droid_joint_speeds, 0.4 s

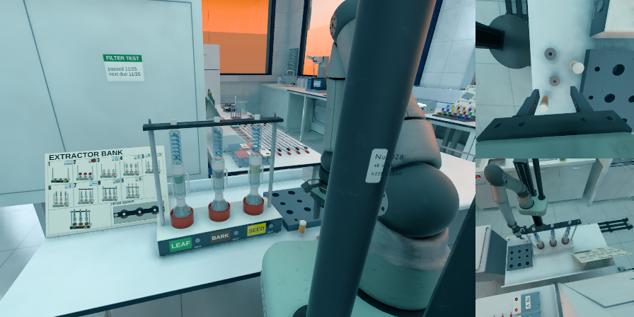R joints -6 37 -10 137 43 9 -157, 376 -23 86, 0 0 -100, 92 38 0, 62. Torso joints 568. Base. Camera -281 272 569, 93 0 -36, 0 -100 1

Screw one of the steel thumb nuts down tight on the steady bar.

[0.29, 0.21, 0.31, -0.05, -0.17, -0.25, 0.12, 0.53, -0.001, 0.000, 0.000, 0.000]
